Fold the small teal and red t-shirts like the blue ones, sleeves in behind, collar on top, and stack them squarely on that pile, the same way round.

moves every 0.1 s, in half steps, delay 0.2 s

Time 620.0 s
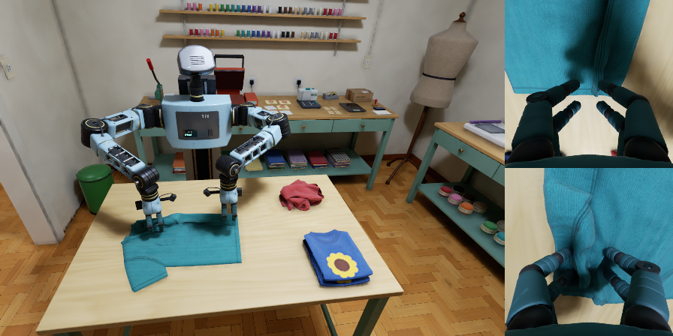C532 R415690449500600500537500407045t518469631i519530631m481530631r481469631e355615493 L486680454500600500487500599024t518520631i519480631m481480631r481520631e533610513

R497458501e499478504 L497504524
R497460501 L497504524
R495468503500502500500 L498504527
R493478502500504500500 L496504526
R488486505500510500500 L496504526
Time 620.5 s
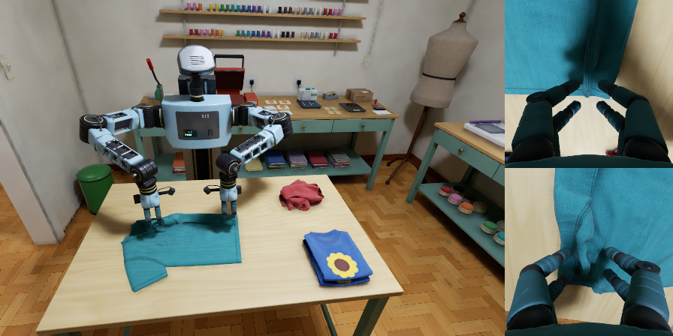C532 R415682449500600500537500407045t518469631i519530631m481530631r481469631e354611494 L486680459500600500487500599024t518520631i519480631m481480631r481520631e536610515

R481494509500514500500 L497504524
R468498515500520500500 L499504525
R455500522500522500500 L497504524
R445498527500524500500 L497504522
R443498528500522500500 L498504518e503494503
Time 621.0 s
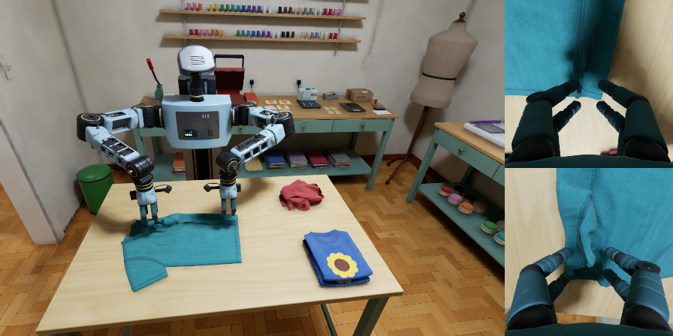C532 R411680450500600500528500404045t518469631i519530631m481530631r481469631e351610495 L485682464500600500487500599024t518520631i519480631m481480631r481520631e538610516

R445498527500520500500 L499502516
R458500520500514500500 L498502512
R472500516502510501500 L500500508
R484500510
hold
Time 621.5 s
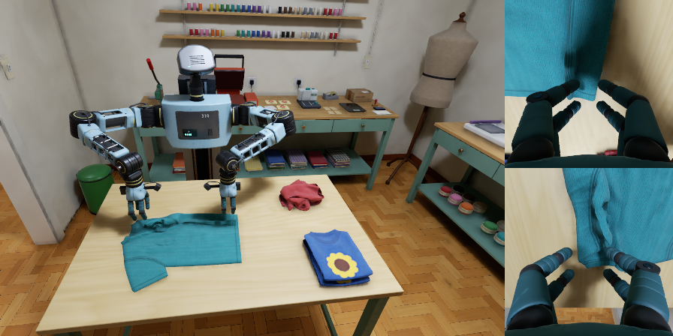C532 R400680455501600499515499401045t518469631i519530631m481530631r481469631e341610502 L485682467500600500487500599024t518520631i519480631m481480631r481520631e540609517

hold
hold
R503502505t500506500i500494500m500494500r500506500 L501502504
R505508506t500503500i500496500m500496500r500504500 L501506504
R508516509t500512497i500482496m500482496r500518496 L502512507
R509524511t500506500i500495500m500495500r500505500 L503518509
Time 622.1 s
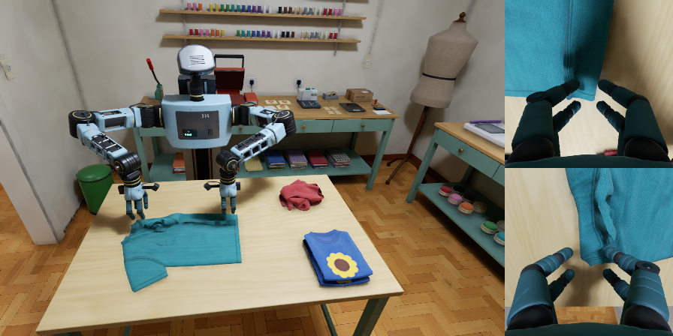C532 R399681456500600500513500401040t518472631i519528631m481528631r481471631e340611503 L485683467500600500487500599024t518520631i519480631m481480631r481520631e540609517

R510530514i500496500m500496500r500504500 L505522512
R510532514t500503500i500496500m500495500r500505500 L505526512
R509532511t500514495i500479492m500478492r500522492 L503526509
R508530509t500504499i500495499m500495499r500505499 L504526508
R505530506t500497501i500505502m500506502r500495502e509506492 L503526505
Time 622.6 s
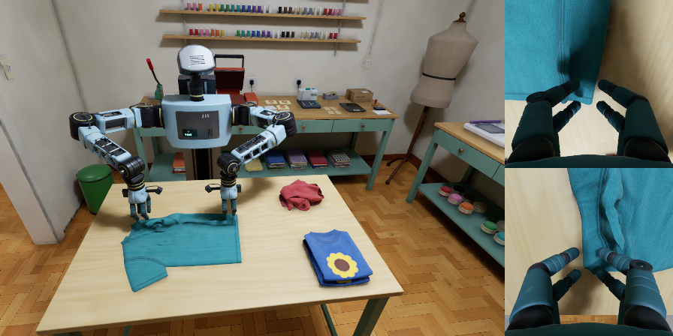C532 R401686458500600500513500401022t518480631i519518630m481518630r481482630e340613502 L485687469500600500487500599024t518520631i519480631m481480631r481520631e540610517

R503528505e506504495 L501526503
R501524503 L499524502
R499520502 L499520502
R499514502 L501514503
R499508502 L501510503
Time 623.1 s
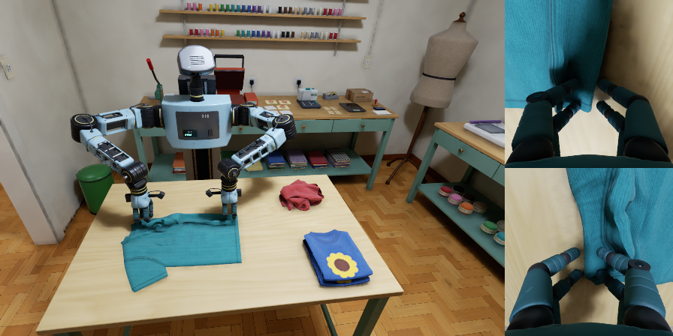C532 R401692459500600500513500401022t518480631i519519631m481519631r481481631e342614501 L486693469500600500487500599024t518520631i519480631m481480631r481520631e540613517

hold
hold
R500504500m500499500 Lt500499500r500499500
Rt500504499i500493498m500492498r500508498 Lt500495499i500506499m500506499r500493498
R499506502t500502500i500499500m500499500r500502500 Lt500498500i500502501m500501501r500498500
Rt500506498i500491497m500490497r500510497 Lt500495498i500507498m500507498r500492497
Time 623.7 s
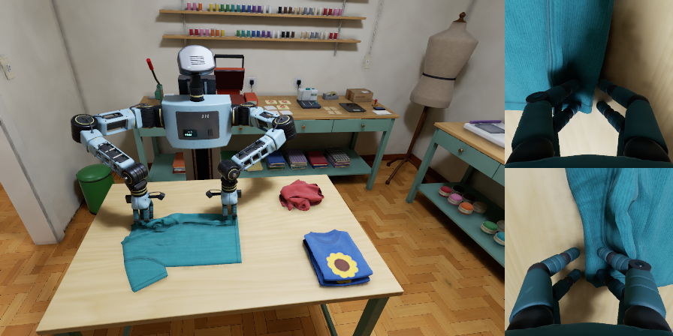C532 R401694459500600500513500401022t518480631i519519631m481519631r481481631e342615501 L486694469500600499487501599023t518520631i519480631m481481631r481519631e540614517

Rt500502501i500500501m500500501r500500501 Lt500491497i500514495m500514495r500486495
Rt500505498i500493498m500492497r500508497 Lt500485494i500522490m500522490r500477490
Rt500511496i500483493m500482492r500518492 Lt500487495i500520491m500519491
Rt500515493i500477489m500476488r500524488 L499502502t500493497i500510496m500512495r500489495
Rt500514494i500479489m500479489r500522488 Lt500494499i500509497r500490496
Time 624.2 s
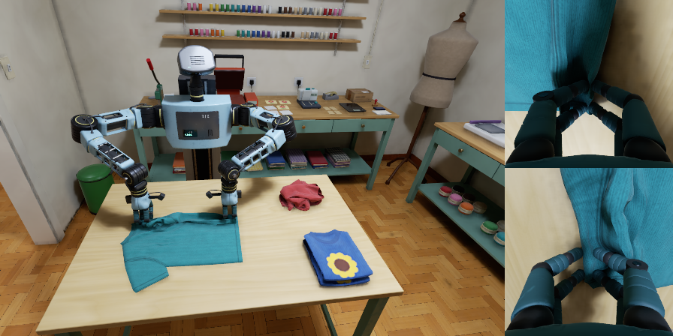C532 R401694459500600500513500401010t518486629i519512629m481512629r481488629e342615501 L486694469500600500487500599000t518509628i519493627m481491628r481507627e540614517

Rm500479489 Lt500493498i500510496m500513495r500488495
Rt500515493i500478487m500475485r500525485 Lt500490496i500515493m500517492r500484492
Rt500519490i500472482m500470480r500530479 Lt500484491i500524486m500526485r500475485
Rt500520489i500471481m500469479r500532478 Lt500481490i500527483m500529482r500472482
Ri500471480m500469478 Lt500479488i500529480m500532479r500470479
Lm500532478r500469478
Rm500468478 Li500530479
Lm500532477
Rr500532477
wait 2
R499496502 L499500502
R500492500 L501494503
R500482500 L501484503
R500472500 L502474501r500468477
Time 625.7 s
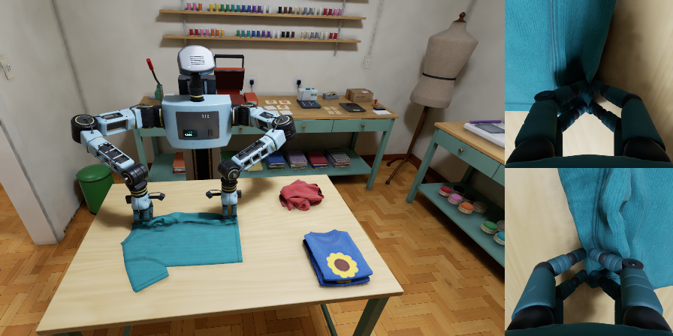C532 R401694459500600500513500401000t518490628i519506627m481508628r481492628e342615501 L486694469500600500487500599000t518509629i519493628m481492628r481507628e540614517

R501458498 L501460498e503478505
R501448498 L501448496e501474504
R499442496 L501442496e499472504
R500438494 L502438494
R500438492 L502438492
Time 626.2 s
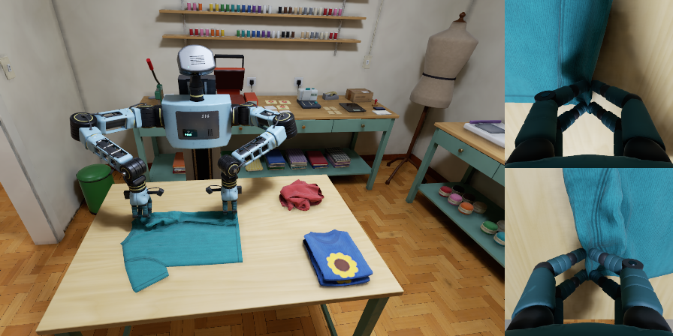C532 R401687458500600500513500401000t518490628i519506627m481508628r481492629e341613502 L486687469500600500487500599000t518509629i519493628m481491628r481507628e541611518

R501436490 L503436490
R502436488 L504436489
R502436488 L504436487
R500438485 L505438485
R501438484 L505438485
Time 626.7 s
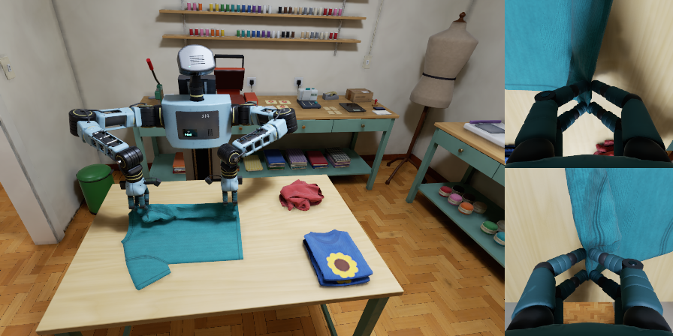C532 R401674456500600500513500401000t518490628i519506627m481508628r481492629e341609503 L486674466500600500487500599000t518509629i519493628m481491628r481507628e541606519

R502438482e516474497 L505438483e488476498
R502438480 L506438481e486478498
R502440480 L506440481e484478497
R502442480 L504444480e483482495
R502450482 L503450482e483484495
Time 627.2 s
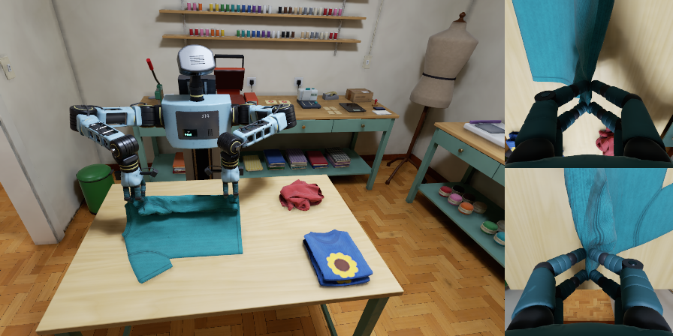C532 R401661452500600500513500401000t518490628i519506627m481508628r481492629e343604502 L487661462500600500487500599000t518509629i519493628m481491628r481507628e539602519

R501460484 L503460484e485488495
R501470490 L504472489
R500480494 L502480492
hold
R500496500
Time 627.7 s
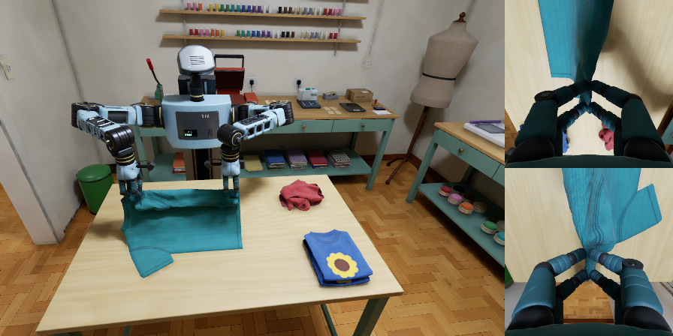C532 R402652448500600500513500401000t518490628i519506627m481508628r481492629e346601501 L488652458500600500487500599000t518509629i519493628m481491628r481507628e536598518

hold
hold
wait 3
R501500504 L500500506
R500504508 L500504508
R498508514 L500510515
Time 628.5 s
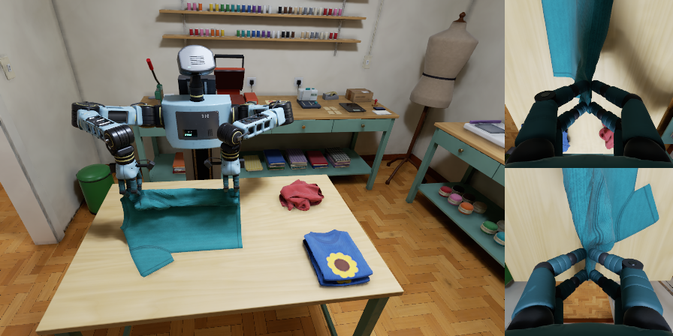C532 R402651447500600500513500401000t518490628i519506627m481508628r481492629e347600501 L488651458500600500487500599000t518509629i519493628m481491628r481507628e536598518

R497514522 L498516520
R497522530 L497522529
R496528539 L495528536
R494536544 L495536542
R493540548 L495542549
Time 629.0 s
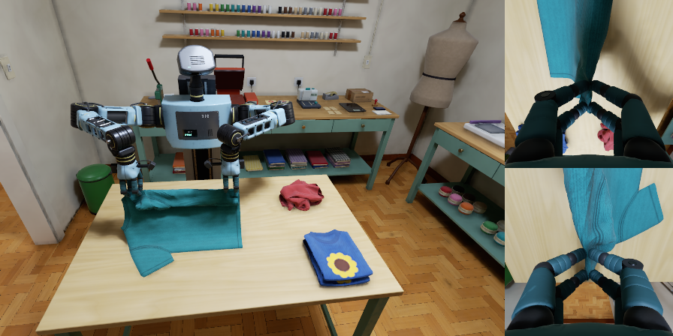C532 R401653450500600500513500401000t518490628i519506627m481508628r481492629e345601502 L488654461500600500487500599000t518509629i519493628m481491628r481507628e538599519

R492546552 L495546551
R491546554500500500500 L494548553
R493548555 L492548552e519510512
R493550555 L492550552e517510512
R493552555 L494552553e514512509
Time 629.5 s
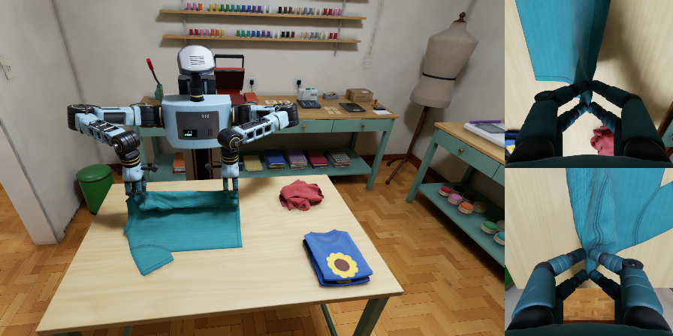C532 R400662460500600500513500401000t518490628i519506627m481508628r481492629e338605506 L487662470501600500487500599000t518509629i519493628m481491628r481507628e543601522

R493554555 L494554553e516516509
R493558555 L494556553e515518507
R493562555 L493560555e515520507
R493562555 L493564555e511522504
R491562554 L494562553e511522504
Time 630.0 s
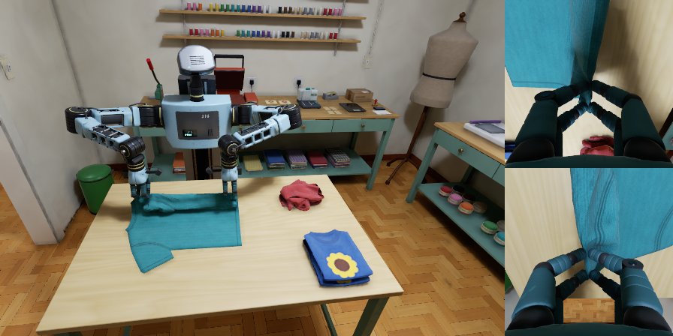C532 R399674471500600500513500401000t518490628i519506627m481508628r481492629e333609510 L485674481500600500487501599000t518509629i519493628m481491628r481507628e546604524

R492556552 L492558552e506520500
R493550550498500499500 L493552550497500501500
R494540546496500499500 L494542546494500500500
R495532542492500500500 L495532542488500498500
R496524534490500499500 L497522535486500498500
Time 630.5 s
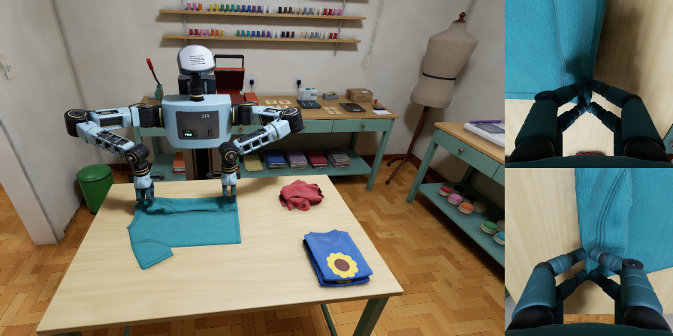C532 R397686482500600500513500401000t518490628i519506627m481508628r481492629e329614513 L484687492500600500487501599000t518509629i519493628m481491628r481507628e548608525

R497516529 L497516529486500498500
R498510520494500498500 L498510520
R498506514496500499500 L498506514494500500500
hold
hold
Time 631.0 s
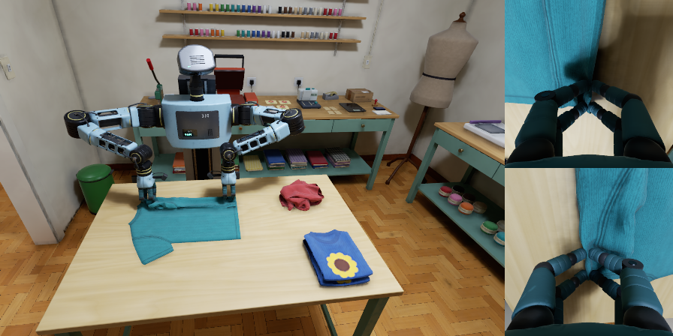C532 R396692488501600494513494401000t518490628i519506627m481508628r481492629e326617517 L483692498502600491487509599000t518509629i519493628m481491628r481506628e550610526

hold
hold
R502498501t500518490i500474483m500471480r500529480 L502498501502500501500t500481489i500527482m500529480r500472480
R502498501502500501500t500507497i500488494m500486492r500515492 L500498500504500501500t500492496i500513493m500515492r500486492
R502496501504500501500t500495502i500506502m500505501r500496501 L500498500506500500500t500506501i500494502m500496501r500506501
R501496503506500502500t500490503i500513504m500512503r500488503 L499496502510500501500t500511503i500487504m500489503r500513503
